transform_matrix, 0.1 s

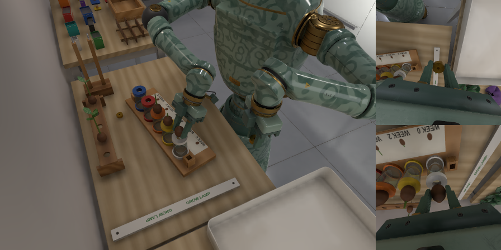R 528 77 151, 42 -2 -91, 5 100 0, 35. L 450 308 261, 0 0 -100, 46 89 0, 27. Base. Camera 869 508 821, -43 -49 -76, -75 67 -1
right matrix: -0.907 0.045 0.418 0.528 0.041 0.999 -0.019 0.077 -0.418 -0.001 -0.908 0.151; gripper: 0.035
left matrix: -0.887 0.462 0.000 0.450 0.462 0.887 -0.002 0.308 -0.001 -0.001 -1.000 0.261; gripper: 0.027
base: 0.000 0.000 0.000

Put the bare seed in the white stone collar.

right matrix: -0.907 0.046 0.418 0.528 0.042 0.999 -0.019 0.077 -0.418 0.000 -0.908 0.148; gripper: 0.032
left matrix: -0.887 0.462 0.000 0.450 0.462 0.887 -0.001 0.308 0.000 -0.001 -1.000 0.261; gripper: 0.019
